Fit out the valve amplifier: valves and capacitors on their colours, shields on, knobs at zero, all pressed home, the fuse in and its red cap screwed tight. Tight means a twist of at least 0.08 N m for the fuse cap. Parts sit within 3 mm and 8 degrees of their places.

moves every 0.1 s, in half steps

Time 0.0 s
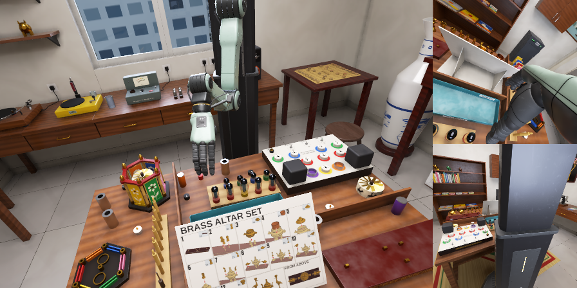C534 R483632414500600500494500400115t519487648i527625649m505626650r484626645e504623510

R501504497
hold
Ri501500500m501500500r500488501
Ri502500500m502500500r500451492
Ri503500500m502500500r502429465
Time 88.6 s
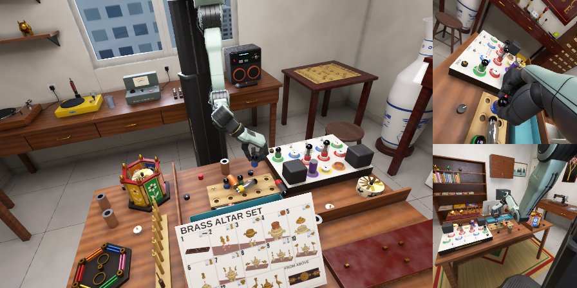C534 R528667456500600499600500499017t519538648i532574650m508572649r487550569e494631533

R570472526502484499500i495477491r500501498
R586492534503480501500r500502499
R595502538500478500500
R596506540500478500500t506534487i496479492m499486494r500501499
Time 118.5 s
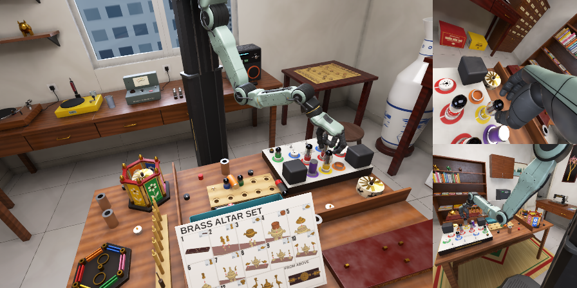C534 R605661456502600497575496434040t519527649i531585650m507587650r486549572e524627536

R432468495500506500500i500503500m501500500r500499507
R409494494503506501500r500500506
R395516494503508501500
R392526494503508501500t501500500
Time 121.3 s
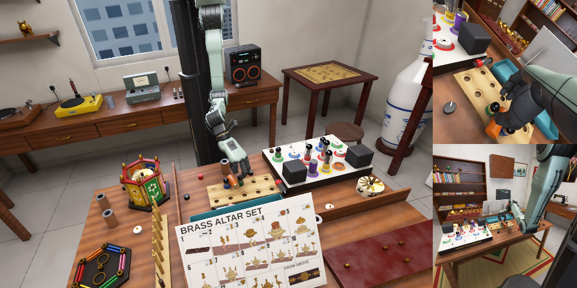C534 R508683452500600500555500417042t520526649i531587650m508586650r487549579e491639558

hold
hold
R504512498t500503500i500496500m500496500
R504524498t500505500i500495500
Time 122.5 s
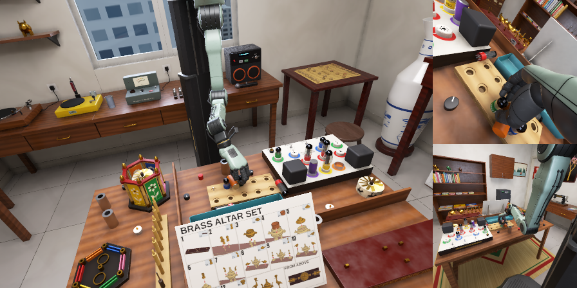C534 R508693452500600500554500416032t519531648i531582650m508582649r487549580e491639559

hold
hold
R503504496
R505504497
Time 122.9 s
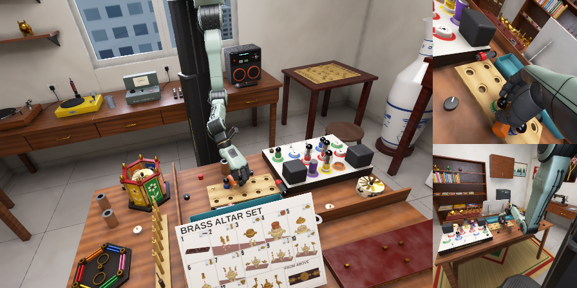C534 R509693452500600500554500416032t519531649i531582650m508582649r487549580e491639559

hold
hold
Rt500501500i500498500
Rt500505500i500495500m500497501
Rt500506500i500494500m500496501
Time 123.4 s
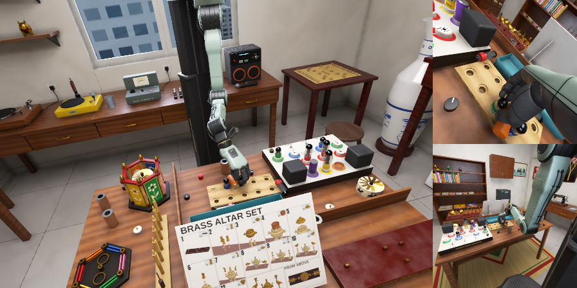C534 R509693452500600500554500416028t519533649i531579650m508581650r487549580e491639559

Ri500494500m500495500
Rt500501500i500493500m500494500
Rt500499500i500499500m500494500
Ri500500499m500495500
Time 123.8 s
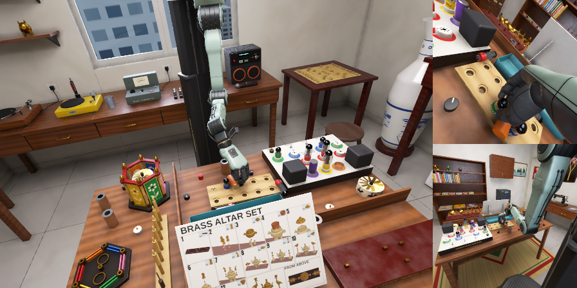C534 R509693452500600500554500416023t519533649i531575651m508574650r487549580e491639559

R501504497m500494500
Rt501512497i499491498m500496498r500500499
Rt502523493i498486496m500492495r500500496
Rt502521494i498488497m500493496
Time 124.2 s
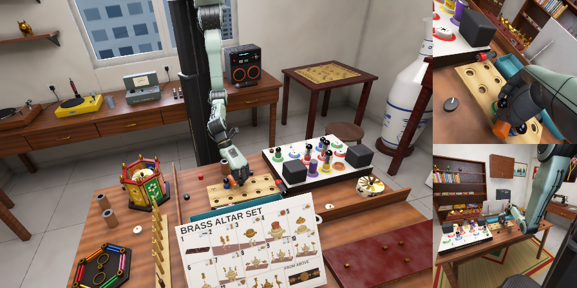C534 R509693452500600500554500416019t519535649i531573650m508572650r487549578e491639559

R502502499t503524493i498488497m500491496r500500496
R504500498t504527491i498486495m499489495r500500497
R504496498t504528491i497484495m499488495r500500497
R504494498t504528490m499487494r500500497
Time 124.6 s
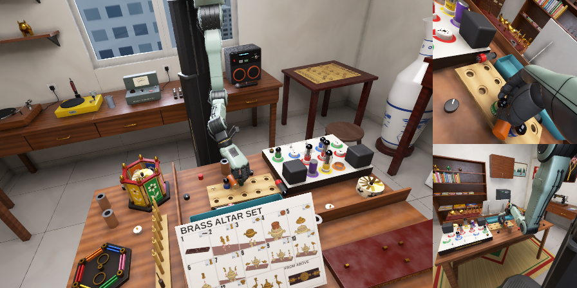C534 R509691452500600500554500416018t519536649i531573650m508572650r487549574e491639559

R504488498t504529490i497484494r500501497
R504480498t504530489i497483494r500501497
R504466498r500501497
R504456498t504531489r500501497
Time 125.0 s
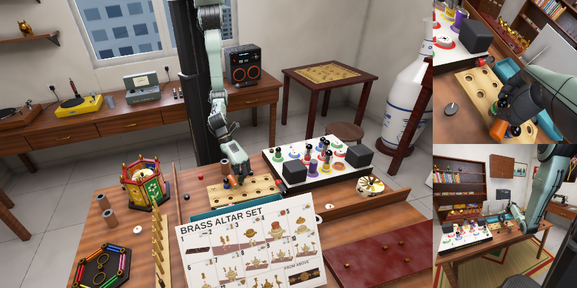C534 R510685452500600500554500416018t519536648i531573650m508572650r487550570e491639558

R504466498t505532488i497482493m500486493
R501488497r500501498
Rt505533487i496481493m499486493r500501499
R501504497t505534487
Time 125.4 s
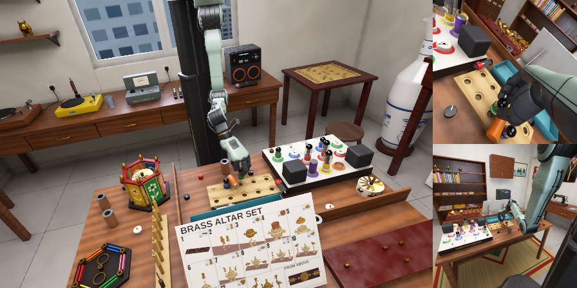C534 R510681452500600500554500416018t519536648i532573650m508572650r487551568e491639558

Rm499485493
Rt506535486i496480492
R502500499t506536486i497479492
R510492502t506536485m499484492
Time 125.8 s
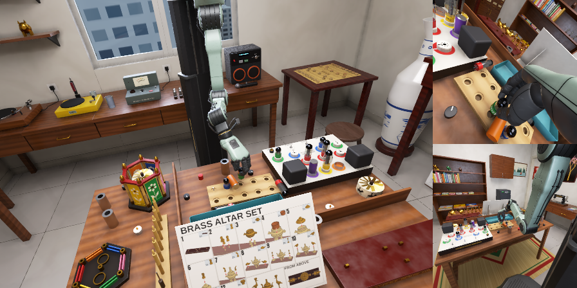C534 R511681452500600500554500416018t519536649i532573650m509572650r487551568e492639558

R524482507500502500500t506537485
R552474518500504500500
R577470525500506500500
R591470531501508502500
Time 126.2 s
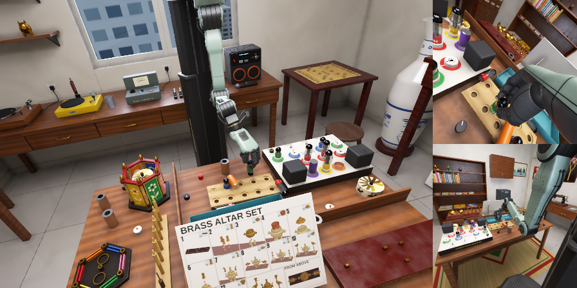C534 R524674457500600500551500414017t519536648i533573650m509572650r487551568e493640561

R595472534500508500500
R597470533499508498500
R597470533502508499500
R597472534502508499500
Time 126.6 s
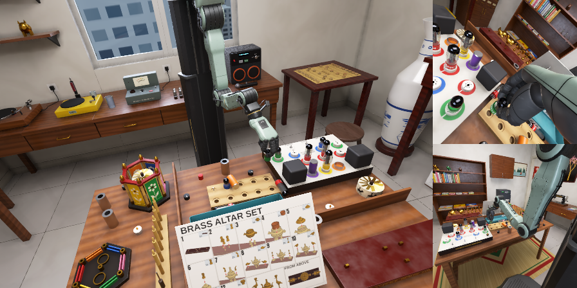C534 R546667465499600500545500411017t519536648i533573650m509572650r487551568e497640563

R597472533502508499500
R595470534502508499500
R594470532501508497500t507537485i495479491
R594470532501508497500
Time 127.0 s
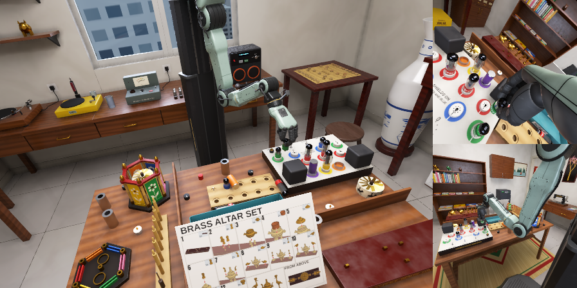C534 R568660473500600500539500408017t519536648i533573650m509572650r487551568e503639560

R592472533502508499500
R592474533502508499500
R590478534500508500500
R588488535501508497500
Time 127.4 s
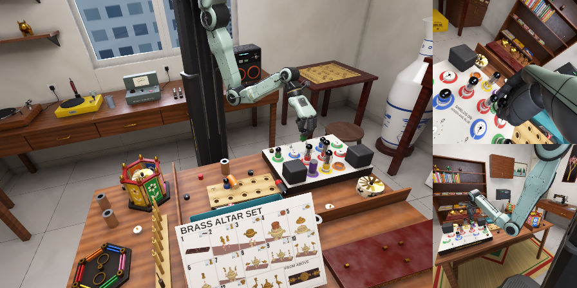C534 R590654482499600500533500405017t519536649i533573650m509572650r487551568e513637557

R588500535501508497500
R592512533501508497500
R597518534501508497500
R600522535500508500500
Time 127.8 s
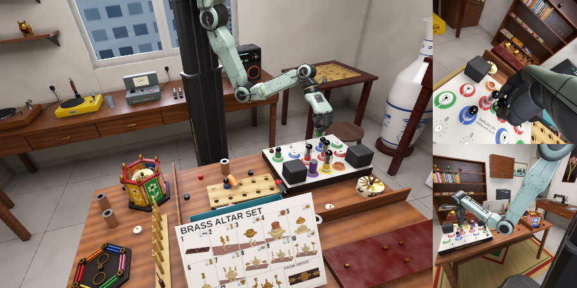C534 R611657490500600500526500403017t519536649i533573650m509572650r487551568e526633556

R600526535500508500500
R593534534501508497500
R582544531501508497500
R573556527499506498500
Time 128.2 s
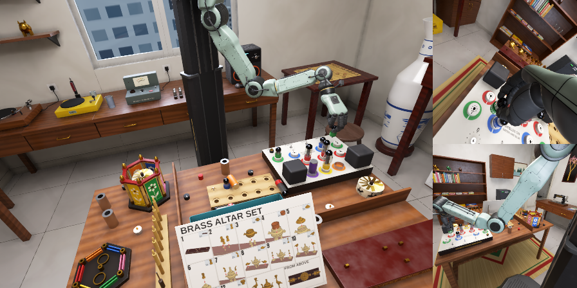C534 R632665498500600500520500402017t519536649i533573650m509572650r487551568e540627556

R561558522499504498500
R540548515
R520530508501502497500t508537485i494478491
R504514500
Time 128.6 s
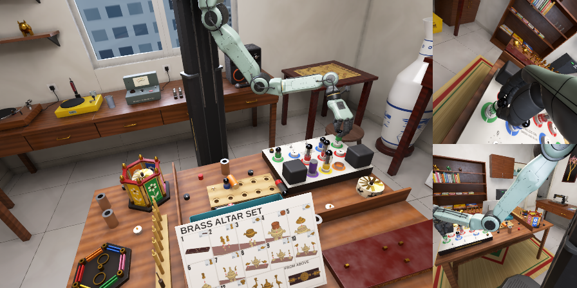C534 R640674501500600500518500402017t519536649i532573650m509572650r487551568e547623557

hold
hold
Rm499486493
hold
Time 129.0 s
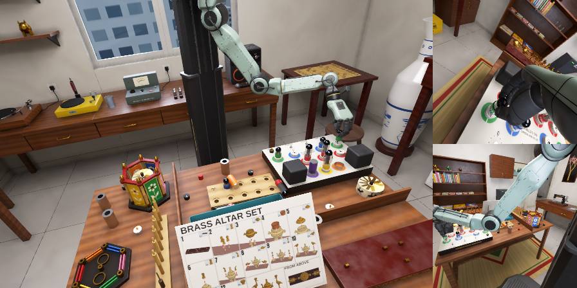C534 R640674501501600500518500402018t522536649i530574650m508571649r487551568e547623557

hold
R496500500t503537485
hold
R497500499
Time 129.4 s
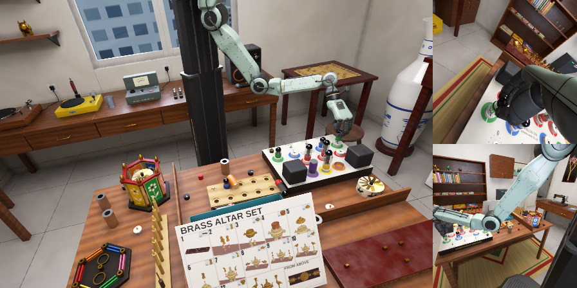C534 R640674501501600500518500402018t522536649i530574650m508571649r487551568e546623557

hold
hold
R495504498496492497500
R494506497494484494500t502537485m499487494
R494512497
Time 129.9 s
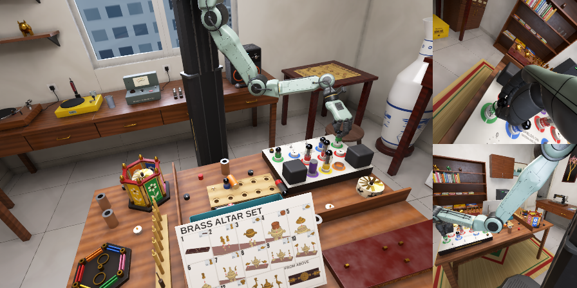C534 R639675500503600498524497403018t521536649i530574650m507571649r487551568e543625557

R496514497499496498500
R498518496
R498520496
R496520497
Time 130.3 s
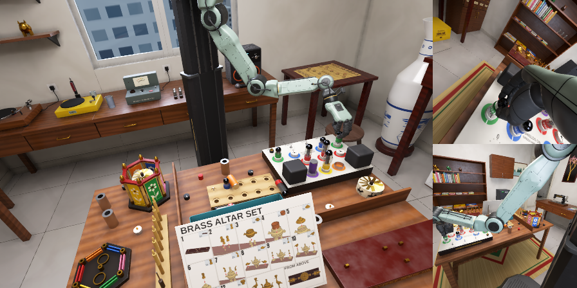C534 R640676500504600497525496403018t520536649i529574650m507571649r487551568e543625557

hold
R496520497
Rt502536485
hold
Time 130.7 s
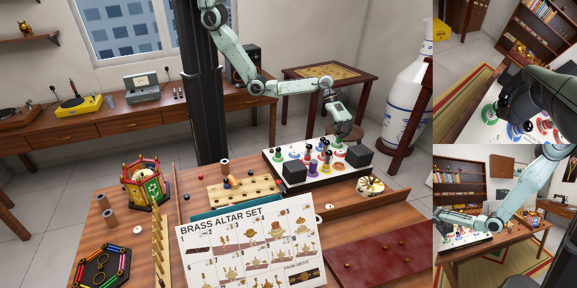C534 R640676500504600497525496403017t520536648i529574650m507571649r487551568e543625557

R494510501
R492500502
R496492500
R497486499
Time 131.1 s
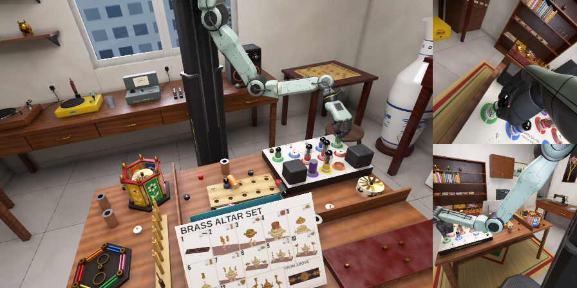C534 R639675500503600497525497403018t519536648i529574650m507571650r487551568e542626558

hold
hold
R499500498
hold
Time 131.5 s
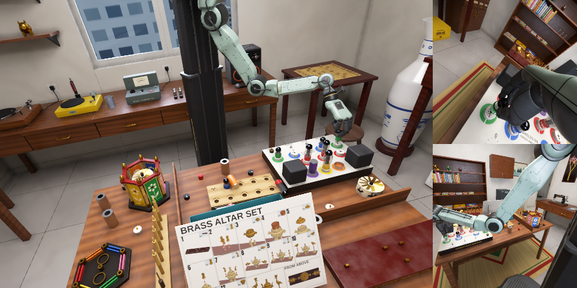C534 R639674500503600497525497403018t519536648i529574650m507571650r487551568e542626558

Rt502536486
hold
R496502502499504498500
R498506505496510497500
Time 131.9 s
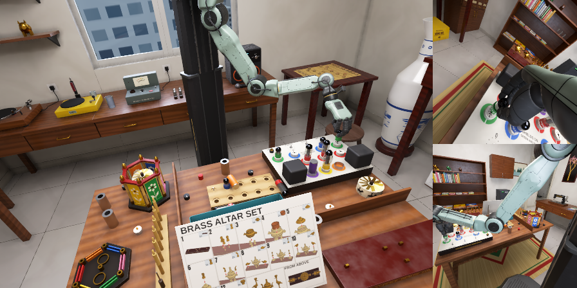C534 R639674501504600497523496403018t518536648i529574650m507572650r487551568e542626558

R500510504495510498500
R500512500
R498516496
R497518495
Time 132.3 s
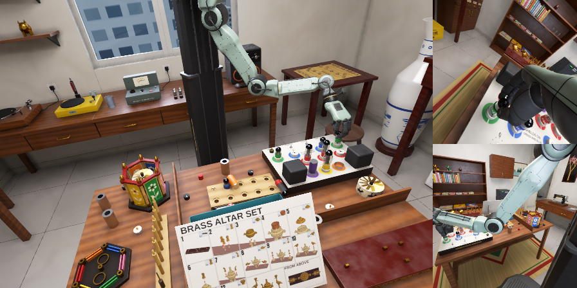C534 R640677501504600494520494402018t517536648i529573650m507572650r487551568e543625559

R497516495
hold
hold
R497522499
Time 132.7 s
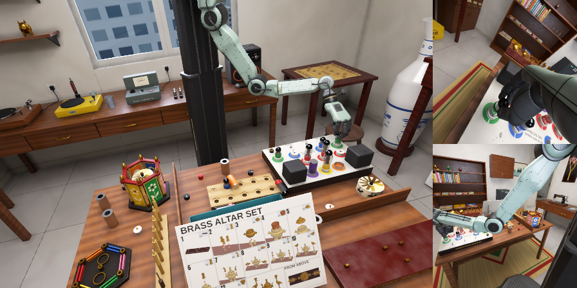C534 R640678501505600495520494402018t517536648i529573650m507572650r487551568e543625559

R496534500
R496536500
R496540500t507536485i498479492m500483491
R496540500
